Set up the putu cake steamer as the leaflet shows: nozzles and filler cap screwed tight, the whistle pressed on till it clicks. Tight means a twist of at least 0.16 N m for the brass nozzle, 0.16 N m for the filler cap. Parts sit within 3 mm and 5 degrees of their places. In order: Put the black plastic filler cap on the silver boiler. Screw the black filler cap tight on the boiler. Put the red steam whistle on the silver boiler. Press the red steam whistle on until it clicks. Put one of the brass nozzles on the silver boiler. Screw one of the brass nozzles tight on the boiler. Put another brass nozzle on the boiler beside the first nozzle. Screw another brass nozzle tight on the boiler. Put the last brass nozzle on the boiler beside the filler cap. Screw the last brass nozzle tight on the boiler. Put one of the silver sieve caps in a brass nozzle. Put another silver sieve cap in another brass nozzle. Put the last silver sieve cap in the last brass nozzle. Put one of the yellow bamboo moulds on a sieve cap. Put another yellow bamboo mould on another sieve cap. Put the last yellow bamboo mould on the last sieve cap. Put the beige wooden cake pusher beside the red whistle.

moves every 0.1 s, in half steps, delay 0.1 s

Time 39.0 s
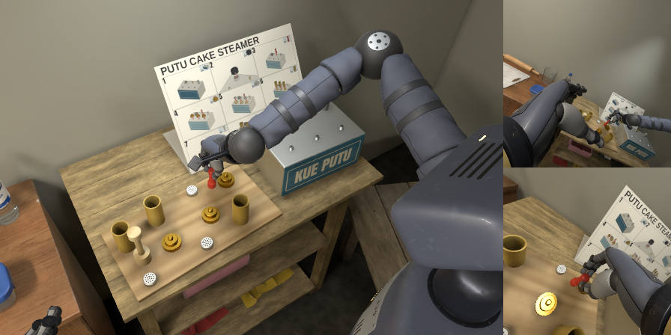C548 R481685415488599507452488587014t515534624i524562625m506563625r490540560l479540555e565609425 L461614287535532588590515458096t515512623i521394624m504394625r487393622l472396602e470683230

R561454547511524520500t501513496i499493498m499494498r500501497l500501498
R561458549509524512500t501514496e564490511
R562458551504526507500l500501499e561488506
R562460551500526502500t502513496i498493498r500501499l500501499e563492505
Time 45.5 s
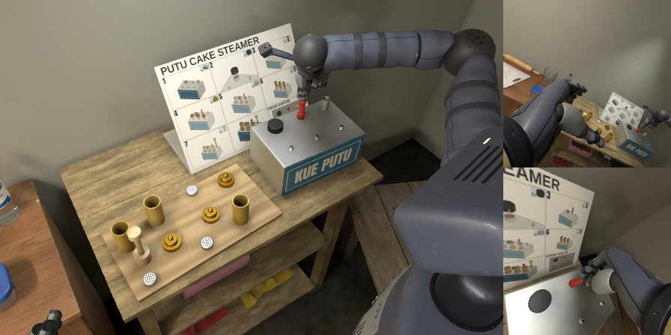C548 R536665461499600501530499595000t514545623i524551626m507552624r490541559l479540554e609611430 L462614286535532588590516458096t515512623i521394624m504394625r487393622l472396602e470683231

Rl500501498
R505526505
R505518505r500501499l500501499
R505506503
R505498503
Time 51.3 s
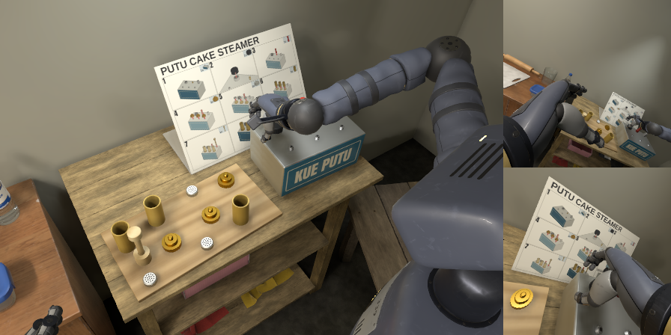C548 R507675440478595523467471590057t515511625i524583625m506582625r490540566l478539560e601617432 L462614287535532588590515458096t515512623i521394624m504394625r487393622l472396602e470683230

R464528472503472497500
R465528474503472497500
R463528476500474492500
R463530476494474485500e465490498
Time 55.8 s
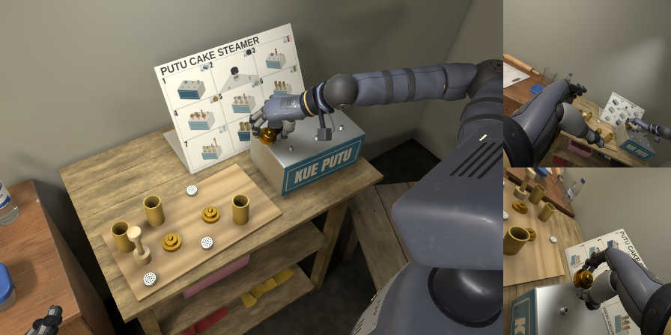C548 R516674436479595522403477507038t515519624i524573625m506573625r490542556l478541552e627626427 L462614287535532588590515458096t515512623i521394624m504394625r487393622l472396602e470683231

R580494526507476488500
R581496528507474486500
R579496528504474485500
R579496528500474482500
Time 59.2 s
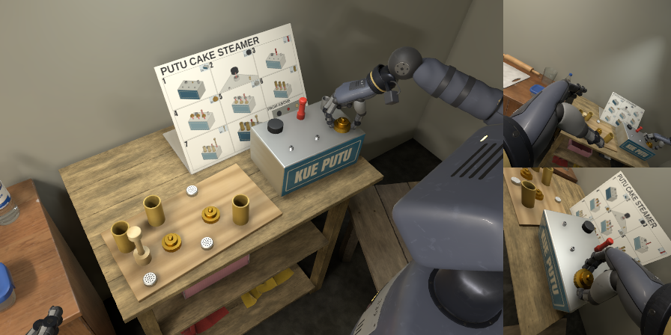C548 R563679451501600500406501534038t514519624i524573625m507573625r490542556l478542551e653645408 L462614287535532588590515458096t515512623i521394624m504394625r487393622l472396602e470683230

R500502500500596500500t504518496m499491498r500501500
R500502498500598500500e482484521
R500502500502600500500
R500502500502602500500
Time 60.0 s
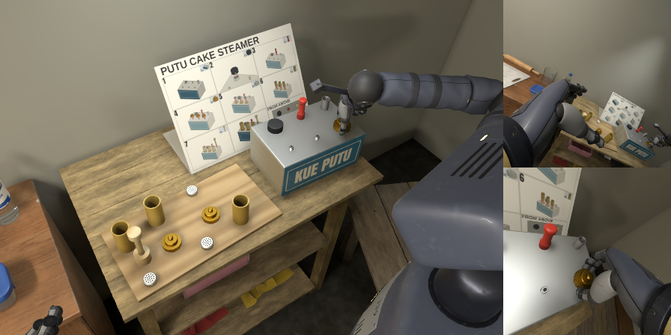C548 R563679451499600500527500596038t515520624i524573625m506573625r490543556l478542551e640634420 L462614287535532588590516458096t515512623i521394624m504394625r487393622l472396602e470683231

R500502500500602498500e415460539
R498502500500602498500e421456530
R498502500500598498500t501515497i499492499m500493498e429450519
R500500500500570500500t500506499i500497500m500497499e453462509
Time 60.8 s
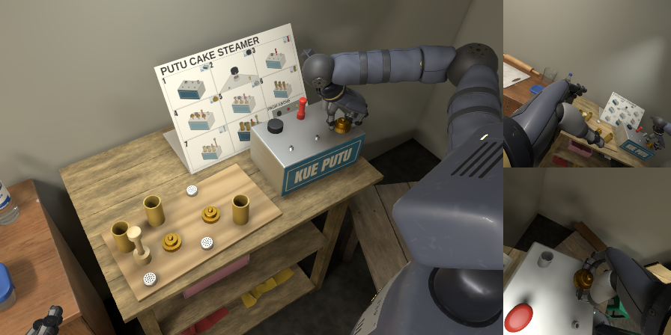C548 R563679451500600500595500530043t515517624i524575625m506575625r490543556l478542551e615619430 L462614287535532588590515458096t515512623i521394624m504394625r487393622l472396602e470683231

R500500500500458500500i500502500m500502500
R500500500500434500500t500499500m500502500r500498503l501498502
R502500500500412500500r500497504l501497503
R500500500498402500500r500499505l501498505
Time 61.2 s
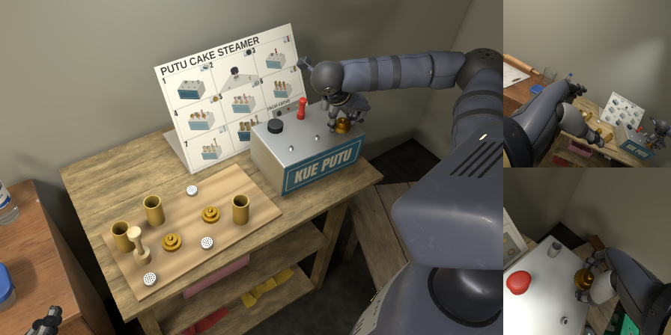C548 R562679451500600500577500564047t516515624i524577625m506578625r490542557l478541552e620621429 L462614287535532588590515458096t515512623i521394624m504394625r487393622l472396602e470683231

R500500500500402500500r500500503
R502500500500402500500r500500502l500500503
R502498500500400500500r500500502e587572444
R500500500500400502500r500500502l500500502
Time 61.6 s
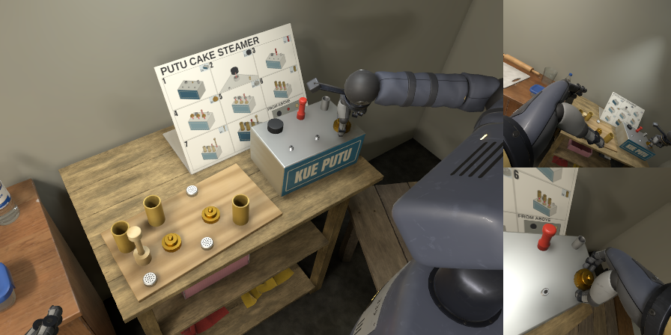C548 R563679451501600499512501599048t516515624i524577625m506578625r490541562l478539556e638632421 L462614287535532588589515458096t515512623i521394624m504394625r487393622l472396602e470683231

R500500498500400502500r500500502e562566440
R502500500500402500500r500500502l501500502
R500500500500404500500r500500502e530540462
R500502500498404500500e521514476
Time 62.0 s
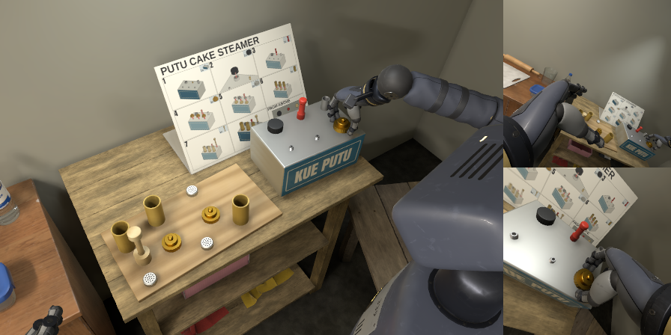C548 R563679451501600500441501581048t516515624i524577625m506578625r490541564l479539559e652646409 L462614287535532588589516458096t515512623i521394624m504394625r487393622l472396602e470683230

R500500500499406502500r500499501l500500501
R500500502499404502500
R500500502500402500500
R500500500500400500500e464474540
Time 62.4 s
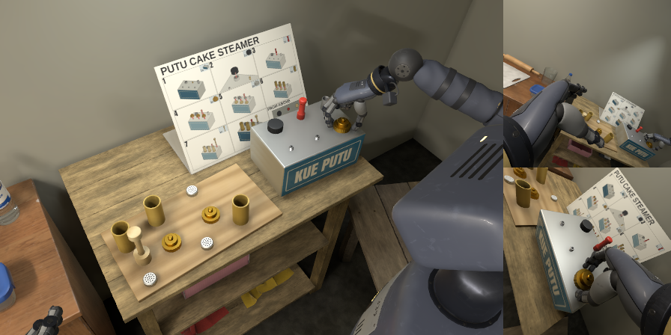C548 R563679451501600500402501521048t516515624i524577625m506578625r490540566l479539560e653646407 L462614287535532588590516458096t515512623i521394624m504394625r487393622l472396602e470683230

R500500500500400500500t499501500i500499500m500499500
R498498500500424502500t499505500i500495500m500495500
R498498500500462502500
R501500498500488500500t500505500i500495500m501495500
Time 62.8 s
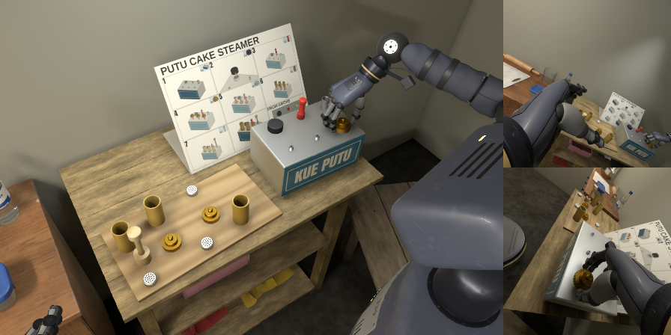C548 R562679451500600500408500460043t515517624i524575625m506575625r490540566l479539560e645639416 L461614287535532588590515458096t515512623i521394624m504394625r487393622l472396602e470683230

R501500498500496500500t500499500i499500500m501495500
R500500500500512500500t500501500i500499500m500499500
R500500500500536500500t501509499i499496500m500496499r500500499l500500499
R502500500500564500500t502517497i499492499m499494498r500500497l501500497
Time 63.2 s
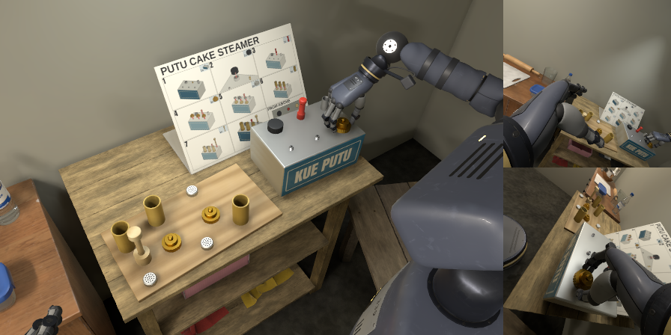C548 R562679452500600500407500464041t514517625i524574625m506573626r490540566l478539560e645639416 L461614287535532588590515458096t515512623i521394624m504394625r487393622l472396602e470683230

R502500500500586500500t503519496i499492498m500493497e538538460
R501500498500596500500i499492498m500492497r500500497l501501497
R500500498500596500500t503518496i499489498m500490497r500500497l501501497e525524469
R500500498500596500500
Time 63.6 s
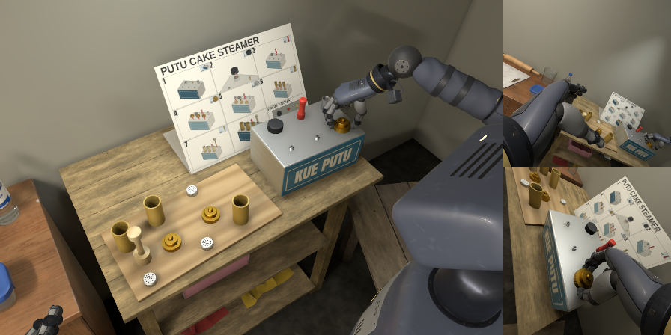C548 R563679452500600500404501528038t514520624i524574625m506573625r490540562l479539556e652645408 L462614287535532588590515458096t515512623i521394624m504394625r487393622l472396602e470683230

R500500498502596500500r500500497l500500498
R500500498502596500500r500501497l500500498e485486516
R500500498500598500500
R498500499500600500500t504518497r500501498l500501498
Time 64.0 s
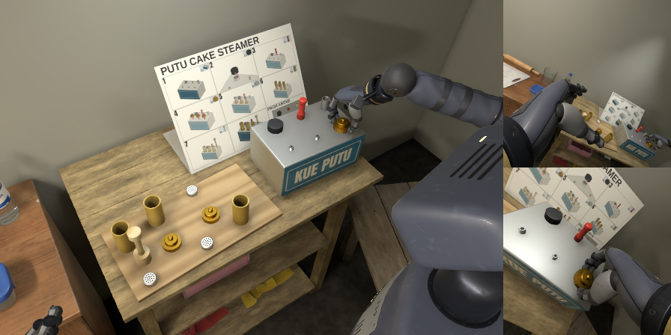C548 R563679451500600500447500585038t514520624i524573626m506573625r490540559l479540553e653645407 L462614287535532588590515458096t515512623i521394624m504394625r487393622l472396602e469683230

R498500499500600498500
R498500499500600498500
R498500499500600498500r500501499l500501499
R498500499500600498500e409444551
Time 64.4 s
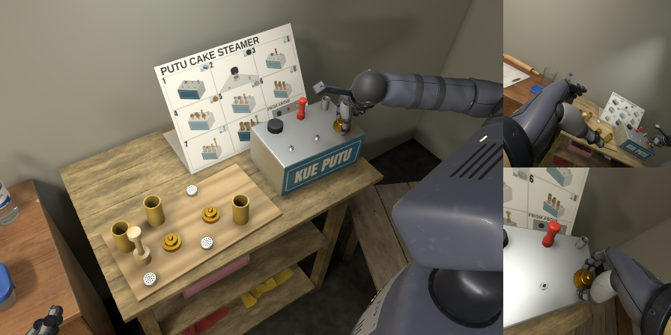C548 R563679451499600499519501598038t514520624i524573626m506572625r490541557l478541552e642635419 L462614287535532588590516458096t515512623i521394624m504394625r487393622l472396602e470683230

R498500500500602498500
R498500500500602498500t504518496r499501499
R498500499500600498500e419452524
R498500500500582498500t502510498i499494499m500495499r500501500e437452513
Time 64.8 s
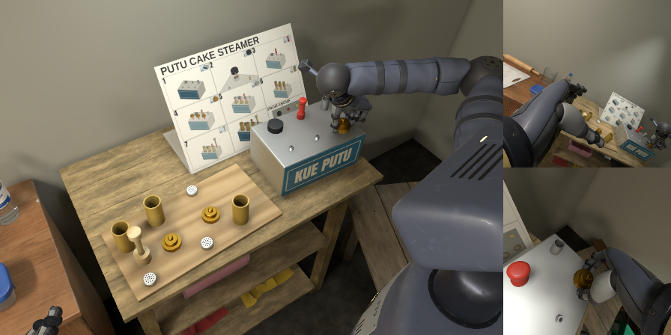C548 R563680451499600500582501557038t515520624i524573626m506572625r490542556l478542551e623625428 L462614287535532588590516458096t515512623i521394624m504394625r487393622l472396602e470683230

R498498500500546498500t500501500i500499500m500499500r501500500
R498498500500516498500t500498500i500501500m500501500
R500500500500504500500t500497500i500502500m500502500r500499500
R500500500t500496500i500503500m500503500
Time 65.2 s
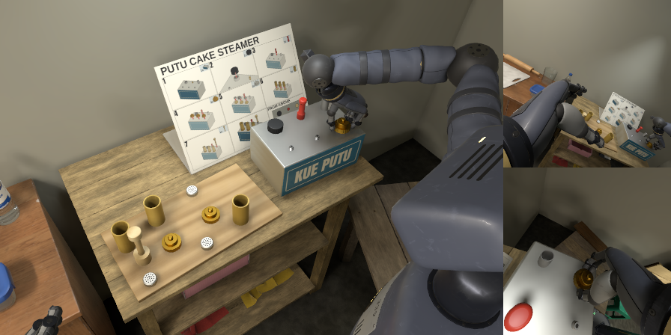C548 R563679451500600500595500531041t514518624i524574626m506574626r491542556l478542551e615619430 L462614287535532588590515458096t515512623i521394624m504394625r487393622l472396602e469683230

Ri500504500m500503500
Rm500503500r500500502l500499501
R500500500500490500500t501500500r500500504
R500500500500470500500r500499503l501498505
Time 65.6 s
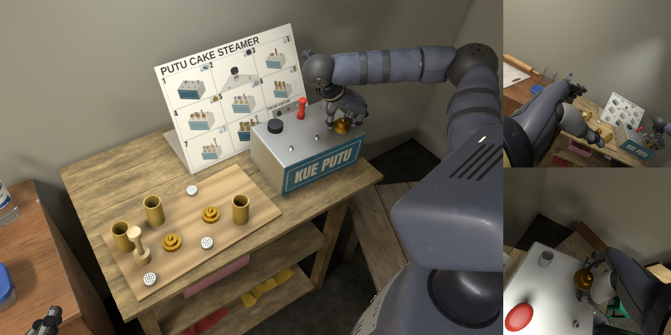C548 R563679451500600500595500531048t514515624i524578626m506577626r490541557l478541552e615619430 L462614287535532588590515458096t515512623i521394624m504394625r487393622l472396602e469683230

R500498500500444500500r500499506l500500504
R502498500500420500500i500499500l500499503
R502500500500406500500r500500504l500500502
R500502500500402500500
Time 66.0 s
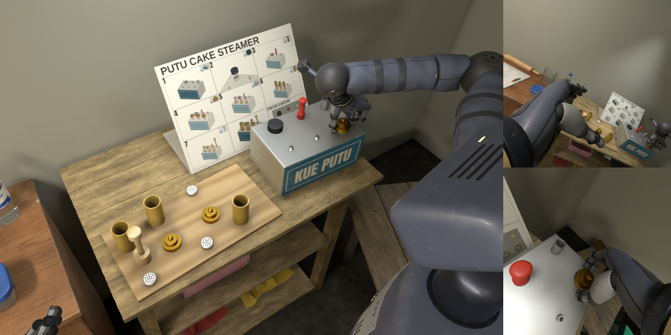C548 R563679451500600500569500572048t515515624i524578626m506578626r491540563l478540556e623623428 L461614287535532588590515458096t515512623i521394624m504394625r487393622l472396602e469683230

R500500500500400500500r499500502l500500502
R500498500500400500500
R501500498500400500500l500500502
R501502498500400500500r500500501
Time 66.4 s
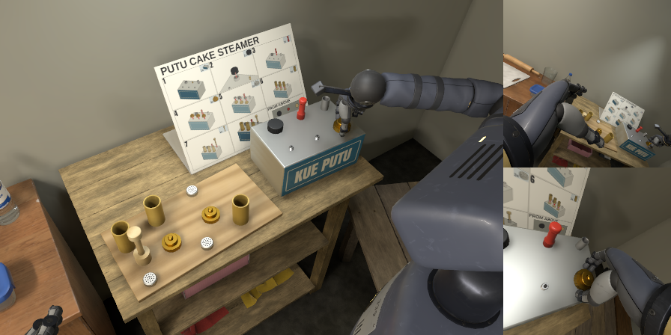C548 R562679451500600499500501600048t515515624i524578626m506578626r490540566l478540558e641636419 L462614287535532588589515458096t515512623i521394624m504394625r487393622l472396602e469683230

R502502500500402500500l501500501e552556444
R500500502500404500500
R500500500499404502500
R500502500499406502500l500499500
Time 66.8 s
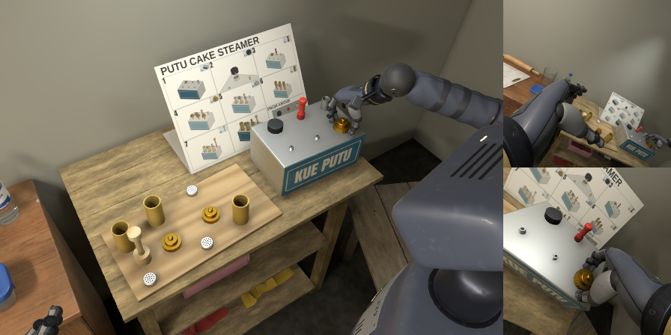C548 R563679451501600500432501574048t515515624i524578626m506578626r490540566l479540559e652647408 L462614287535532588590515458096t515512623i521394624m504394625r487393622l472396602e470683230

R500500502500406500500
R500500502500402500500
R500500500498400500500
R500500500500400500500
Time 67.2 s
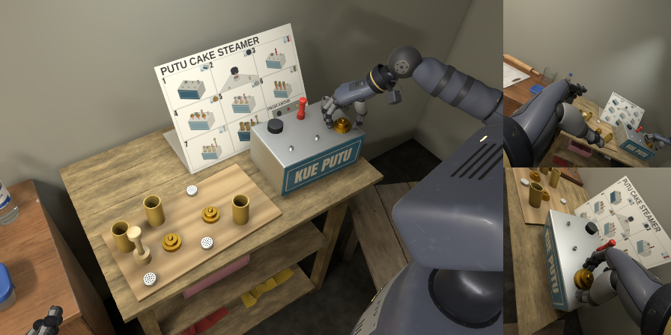C548 R563679451501600500400501510048t515515624i524578626m506578626r490540566l478539559e652645408 L462614287535532588590515458096t515512623i521394624m504394625r487393622l472396602e470683230

R498498500500412502500t500505500i500494500m500494500
R498500499500446502500
R500500498500478500500t500505500i500494500m500494500
Rt500499500i500499500m500494500
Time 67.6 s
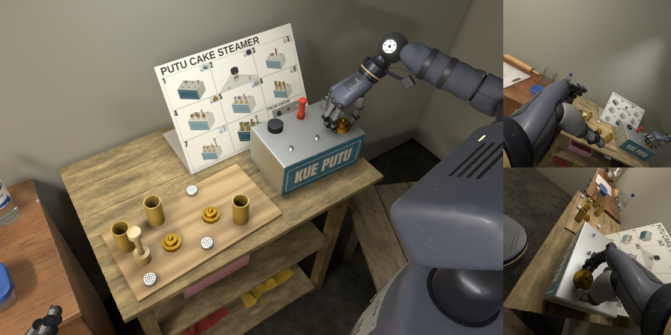C548 R562679451500600500409500458041t515517625i524574626m506573626r490540566l478539559e645638416 L461614287535532588590515458096t515512623i521394624m504394625r487393622l472396602e470683230

R502500500500506500500t500505499i500496499m500497499r500500499
R502500500500526500500t501512498i499492498m500495498r500500497l501501498e513522487
R502500500500552500500t502519497i499490498m500492497
R502500500500578500500t503518497r500500497l501501497
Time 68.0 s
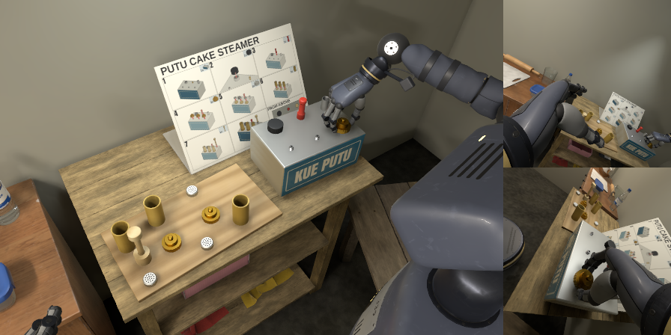C548 R562679451500600500405500470039t514518624i524572625m506572626r490540565l479539558e646640415 L461614287535532588590515458096t515512623i521394624m504394625r487393622l472396602e470683230

R502500500500592500500t503518496i499490498m500491497r500500497
R502500500500596500500i498489498l500500498e532524463
R502500500500596500500r500500497l500500498
R500500498500596500500e506502492
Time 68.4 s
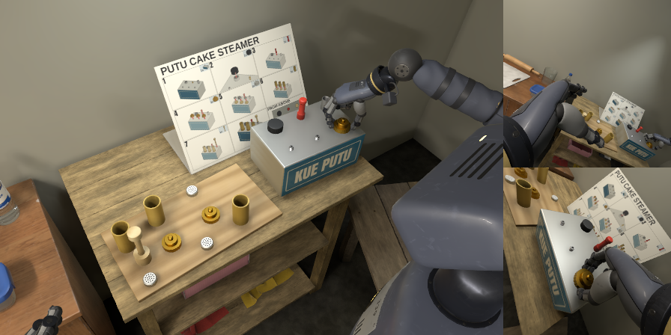C548 R563679451500600499407501538038t514519624i524573626m506573625r490540562l479540555e653646407 L462614287535532588590515458096t515512623i521394624m504394625r487393622l472396602e470683230

R500500498502596500500t503517497r500501497l500501498
R500500498502596500500
R500500498500598498500r500501497l500501498
R500500498500600498500
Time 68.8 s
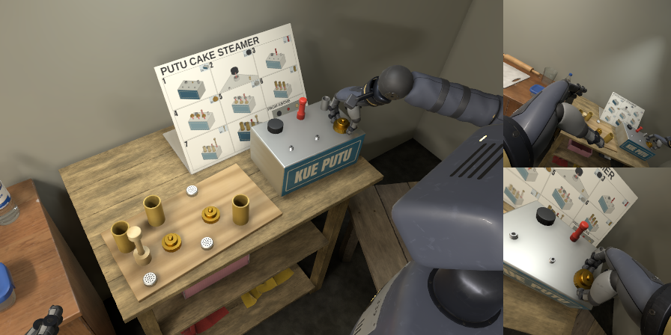C548 R563680451500600500456500590038t514519624i524573626m506573625r490541559l478541553e653644408 L462614287535532588590515458096t515512623i521394624m504394625r487393622l472396602e470683230

R500500498500602498500
R500500498500600498500r500501499l500501499
R500500498500600498500
R500500498500600498500e408444545
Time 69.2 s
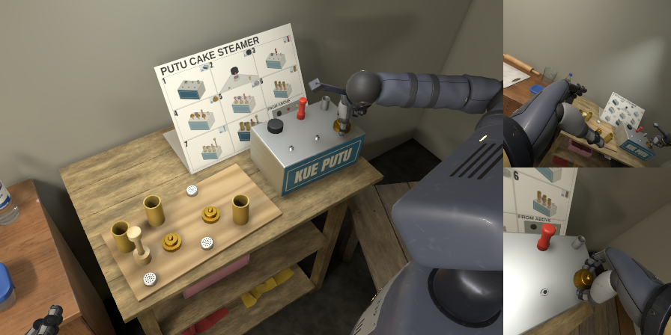C548 R563680452499600500530501595038t514519624i524573626m506572625r490542557l478542552e639633421 L462614287535532588590515458096t515512623i521394624m504394625r487393622l472396602e470683230

R500500498500600498500t503517497r500501499
R500500498499600496500
R498500499497594497500t503513498i499492498m500493498e429458519
R498500499498562499500t501505500i500497500m500498500
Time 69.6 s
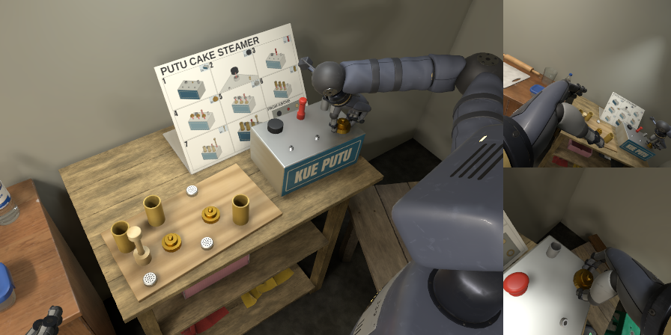C548 R563680451500600500587500549038t515519624i524573626m506572625r490543556l478542551e621624429 L462614287535532588590515458096t515512623i521394624m504394625r487393622l472396602e470683230

R498498499500526500500t500499500i500501500m500501500r500499501
R500500500500508500500t500498500i500502500m500502500
R500500500498498500500t500497500i500503500m500503500
R498500500498478499500t500496500i500504500m500503500e507492496
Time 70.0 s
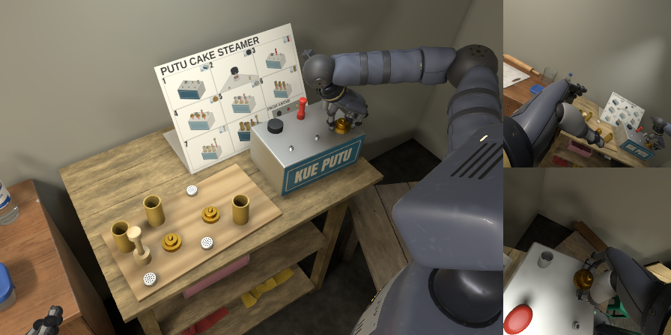C548 R563680451499600500595500530043t514517624i524575626m506574626r490542557l478542551e616620430 L462614287535532588590515458096t515512623i521394624m504394625r487393622l472396602e470683230

R500500500500454498500t500497500
R501498498500428500500t500499500
R501500498500410502500i500501500m500501500r500500501l500500501
R500500500500402500500r500498503l501498503
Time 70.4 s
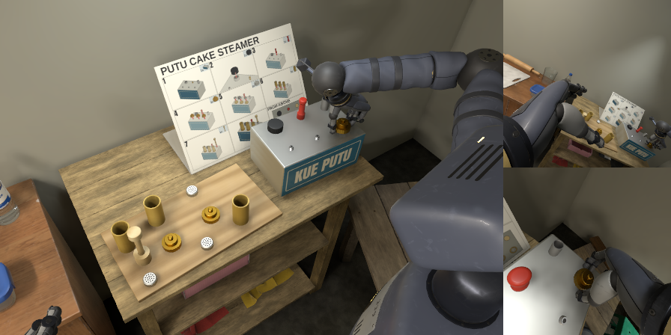C548 R562680451500600499575501567048t514514624i524578626m507577626r490542557l478542551e621621429 L461614287535532588590515458096t515512623i521394624m504394625r487393622l472396602e469683230

R500500500500400500500t501501500r500499506l501497504
R500500500500400500500l500499504
R502500500500400500500r500499503l500500503
R502500500500400500500r500500502l500500503
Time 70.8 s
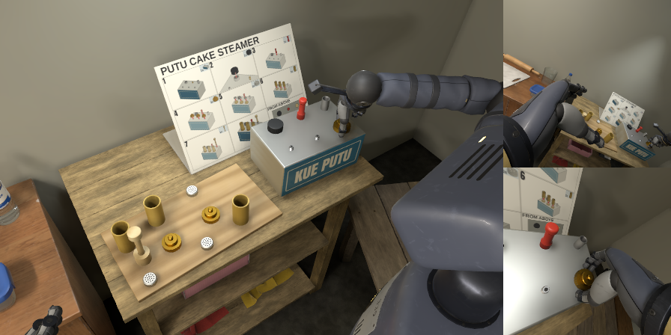C548 R562680451500600499508501600048t515515624i524578626m507578626r490540562l478540556e639634421 L462614287535532588589515458096t515512623i521394624m504394625r487393622l472396602e469683230

R502500500500402502500i500499500r500500502
R500500500500404502500r500500502
R500502500500404500500r500500502l500500501
R500502500498404500500
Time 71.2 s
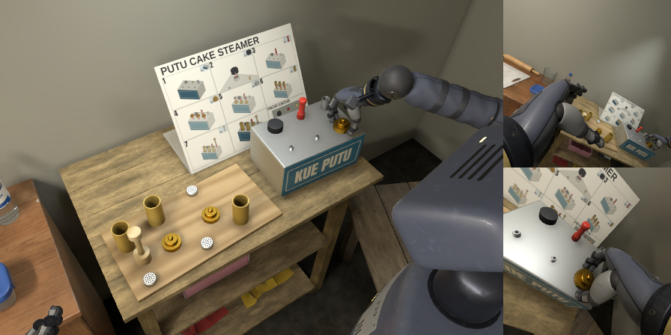C548 R563680451501600500438501579048t515515624i524578626m507578626r490540565l478540558e652646409 L462614287535532588589515458096t515512623i521394624m504394625r487393622l472396602e469683230

R500500500498404500500
R500500502500404502500l501499501
R500500502500402502500
R500500500500400500500
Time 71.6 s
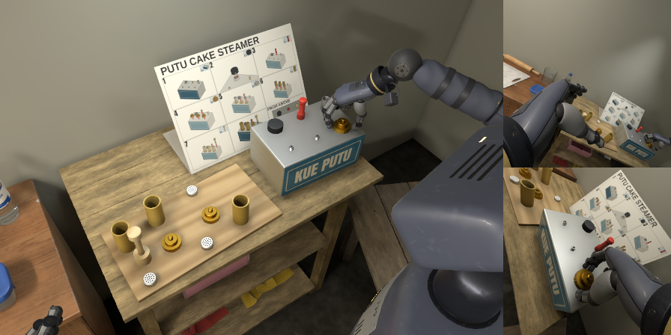C548 R563680451501600500402500517048t515515624i524578626m507578626r490540566l479539559e653646408 L462614287535532588590515458096t515512623i521394624m504394625r487393622l472396602e469683230

R500500500500402500500t500503500i500496500m500497500
R500500500500432500500t500505500i500493500m500494500
R498498500500470500500t500505500
R500498498500490500500t500505500i500498500m500494500
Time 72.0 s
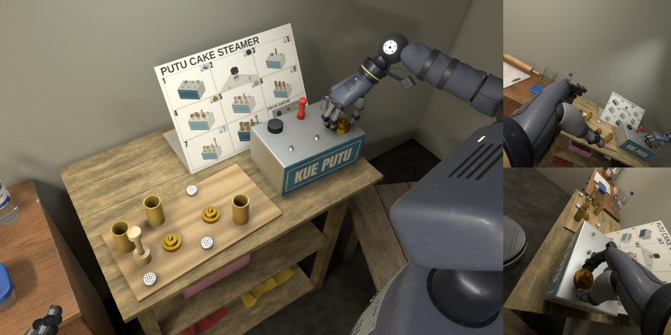C548 R562680452500600500408500460041t515518625i524574626m507574626r490540566l479539560e645638416 L461614287535532588590515458096t515512623i521394624m504394625r487393622l472396602e469683230

Rt500505499i499495499m500498499
R502500500t500512498i499492498m500495498r500501498l500501498
Rt501518496i499489497m500492496r500500497l500500497
R502500500500502500500l501500497
R502500500500518500500r499500497l501500497
